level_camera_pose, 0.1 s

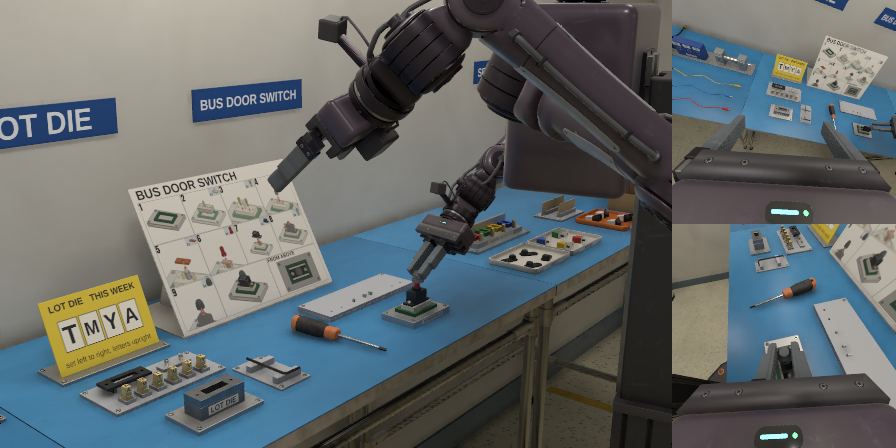R 165 514 1543, -59 64 -49, -64 0 77, 19. L -28 182 941, -55 64 53, 59 -16 79, 110. Base. Camera 1510, 0 26 97, 100 0 0
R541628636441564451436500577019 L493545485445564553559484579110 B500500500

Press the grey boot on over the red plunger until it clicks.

R541628636441564451436500577009 L493546485
